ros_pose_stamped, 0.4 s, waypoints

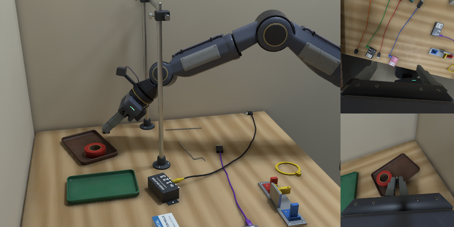R 746 -494 60, 70 -18 -69, -35 -93 -11, 9. L 444 232 245, 0 0 -100, 0 -100 0, 110. Base. Camera 990 643 614, -33 -85 -41, -93 36 -1
right_pose: {position: {x: 0.7458, y: -0.4936, z: 0.0597}, orientation: {x: 0.900, y: -0.183, z: 0.396, w: 0.021}}
right_gripper: {position: 0.0095}
left_pose: {position: {x: 0.4437, y: 0.2319, z: 0.2446}, orientation: {x: -1.000, y: 0.000, z: 0.000, w: 0.000}}
left_gripper: {position: 0.1100}
base: {forward: 0.0000, left: 0.0000, turn_left: 0.000}

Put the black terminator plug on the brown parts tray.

right_pose: {position: {x: 0.7860, y: -0.5278, z: 0.0620}, orientation: {x: 0.886, y: -0.215, z: 0.400, w: 0.095}}
right_gripper: {position: 0.0004}
left_pose: {position: {x: 0.4436, y: 0.2318, z: 0.2445}, orientation: {x: -1.000, y: 0.000, z: 0.000, w: 0.000}}
base: {forward: -0.0001, left: 0.0000, turn_left: 0.000}
